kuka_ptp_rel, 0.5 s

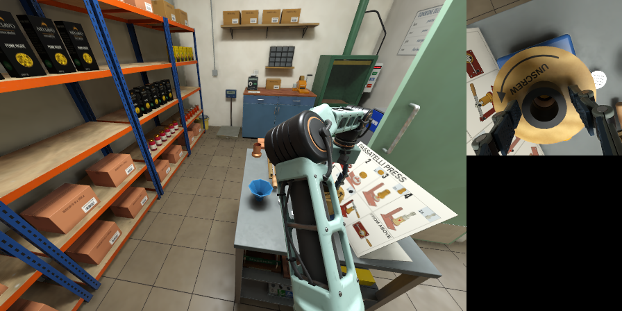R joints -27 45 -68 82 42 81 139, 555 -120 1019, -1 0 -100, 0 100 0, 71. Torso joints 311. Base. Head 12 33. Camera 7 154 1467, 82 18 -55, 22 -98 0

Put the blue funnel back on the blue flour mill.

PTP_REL {A1 0.04, A2 -1.07, A3 -0.55, A4 -1.88, A5 -1.01, A6 2.15, A7 0.68}
GRIP(72.4)
